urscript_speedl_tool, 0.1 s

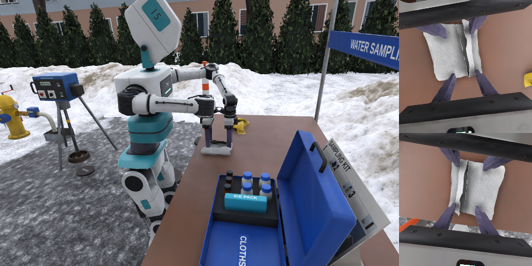R 25 633 1249, 0 100 0, -20 0 -98, 60. L 146 633 1226, 0 100 0, 20 0 98, 60. Base. Camera 667, -2 42 91, 100 5 0

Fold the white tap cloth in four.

speedl(in_tool([-0.003, -0.065, -0.025, 0.00, 0.00, 0.00]), a=5) # right
rq_move(136) # right
speedl(in_tool([-0.003, 0.066, -0.025, 0.00, 0.00, 0.00]), a=5) # left
rq_move(135) # left
set_base([0.000, 0.000, 0.00])
